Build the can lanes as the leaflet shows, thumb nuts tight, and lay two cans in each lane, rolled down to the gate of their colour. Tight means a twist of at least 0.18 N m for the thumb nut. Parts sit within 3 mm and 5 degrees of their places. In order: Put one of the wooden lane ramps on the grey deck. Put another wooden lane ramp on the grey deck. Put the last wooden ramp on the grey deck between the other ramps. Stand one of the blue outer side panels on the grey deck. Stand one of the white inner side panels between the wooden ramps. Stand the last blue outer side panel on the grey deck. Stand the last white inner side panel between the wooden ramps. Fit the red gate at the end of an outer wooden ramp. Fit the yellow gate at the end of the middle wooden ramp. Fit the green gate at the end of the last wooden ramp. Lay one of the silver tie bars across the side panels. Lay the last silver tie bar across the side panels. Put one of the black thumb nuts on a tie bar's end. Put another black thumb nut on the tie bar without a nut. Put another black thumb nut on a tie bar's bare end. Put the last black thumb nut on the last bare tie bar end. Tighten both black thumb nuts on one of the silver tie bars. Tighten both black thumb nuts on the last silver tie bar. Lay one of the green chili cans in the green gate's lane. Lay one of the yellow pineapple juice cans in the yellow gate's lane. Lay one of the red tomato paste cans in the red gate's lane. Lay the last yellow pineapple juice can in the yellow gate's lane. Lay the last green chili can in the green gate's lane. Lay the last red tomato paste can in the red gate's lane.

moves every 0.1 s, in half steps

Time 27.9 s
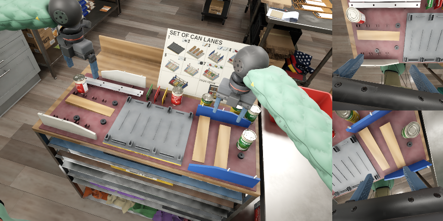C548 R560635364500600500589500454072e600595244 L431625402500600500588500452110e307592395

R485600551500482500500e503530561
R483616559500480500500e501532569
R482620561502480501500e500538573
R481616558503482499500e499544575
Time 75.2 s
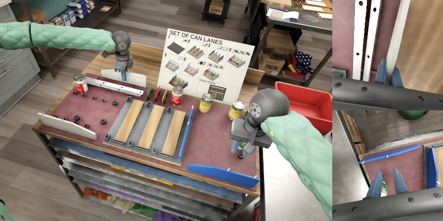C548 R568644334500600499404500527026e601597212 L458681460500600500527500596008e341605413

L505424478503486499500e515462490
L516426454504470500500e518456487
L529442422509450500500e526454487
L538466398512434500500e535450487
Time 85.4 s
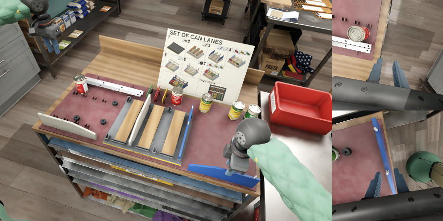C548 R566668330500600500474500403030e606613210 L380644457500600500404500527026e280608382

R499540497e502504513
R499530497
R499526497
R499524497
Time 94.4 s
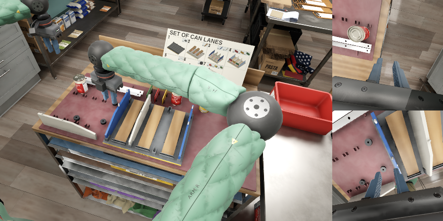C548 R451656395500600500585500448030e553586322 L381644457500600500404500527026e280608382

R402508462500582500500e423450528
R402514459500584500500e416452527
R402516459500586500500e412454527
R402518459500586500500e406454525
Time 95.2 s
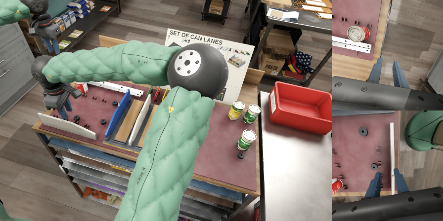C548 R412663380501600500486500401030e517562327 L380644457500600500404500527026e280608382

R468506484500530500500
R486502492500514500500
R496498495
hold
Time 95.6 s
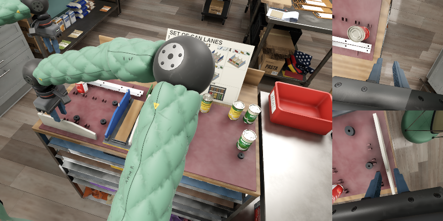C548 R407664378500600500472500404030e512560327 L381644457500600500404500527026e281608382

hold
R501520498
R501542498
R502550497
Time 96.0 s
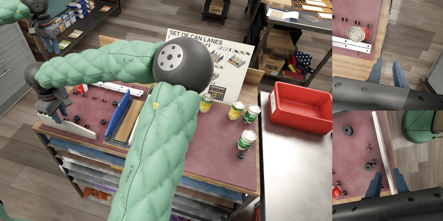C548 R407669378500600500473500404030e512562328 L380644457500600500404500527026e280608382

R501540498
R502534497
R500528496e488518518
R500524496e488516518
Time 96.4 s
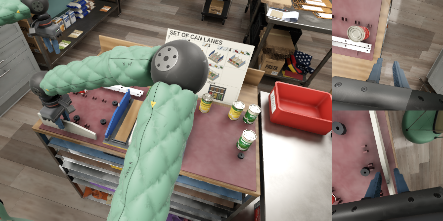C548 R408677378500600500473500404030e510565331 L381644457500600500404500527026e281608382

R500524496
R501524498
R501524498
R501512498
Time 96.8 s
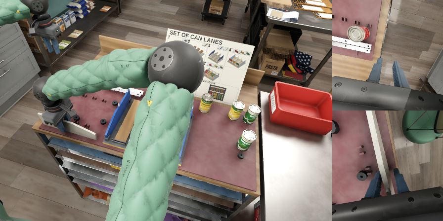C548 R408683378500600500473500404030e509567333 L381644457500600500404500527026e281607382

hold
hold
R500496496500502500470
hold
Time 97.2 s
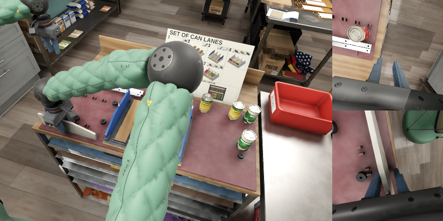C548 R408683378500600500472500404026e509567333 L381644457500600500404500527026e280607382

R501498498
hold
hold
hold
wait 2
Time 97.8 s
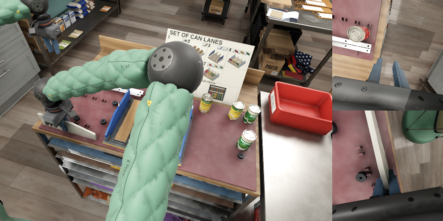C548 R408683378500600500472500404008e509567334 L381644457500600500404500527026e281607382

R508472498500502500500
R519442499500506500500
R545418497499518502500e541474463
R573408497496532503500e559470451
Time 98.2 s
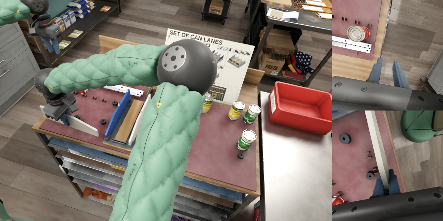C548 R412674379500600499466499406008e514563328 L381644457500600500404500527026e281607382

R599418498494544503500e578478442
R615442500491550504500e581490444
R627458502490554506500e585494442
R630462501492556507500e585496437
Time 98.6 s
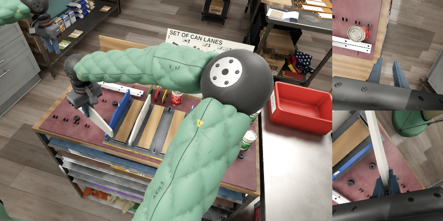C548 R439660380494600494432491427008e533557313 L381644457500600500404500527026e281608382

R628466500492556507500e581500437
R624468500494554506500e573504438
R618472502494552506500e567506441
R614478501496550507500e559510443
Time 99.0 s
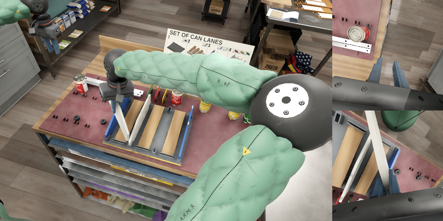C548 R464654381486599493410484460008e550556297 L381644457500600500404500527026e280608382

R614490504496550507500e557514447
R619504504498552508500e558520450
R626516504499554511500e559524451
R626526504500554509500
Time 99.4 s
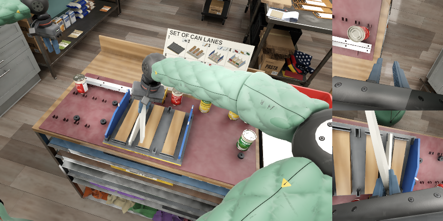C548 R490656382477597498403477497008e564559283 L381644457500600500404500527026e280608382

R614530504501550507500e563546462
R597530503501544507500e566562472
R570524502502530505500e557562484
R548516499501520503500e545556493
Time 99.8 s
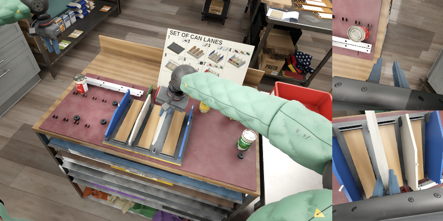C548 R508662384473596505407473524008e577569274 L381644457500600500404500527026e280608382

R522506498500510500500e522536505
hold
hold
hold
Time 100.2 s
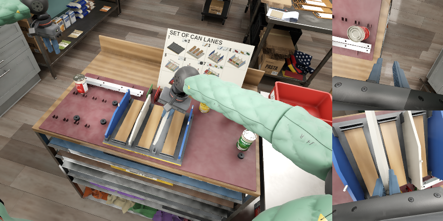C548 R509663384473596506407473526008e580572273 L380644457500600500404500527026e280608382

R500530496
R500560496
R500560496
R501540498
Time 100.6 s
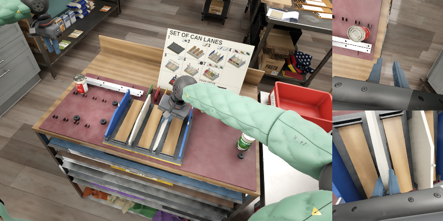C548 R510674384473596506407473526008e582576276 L381644457500600500404500527026e280608382

R499520497
R499510497
R501502498
R503500502
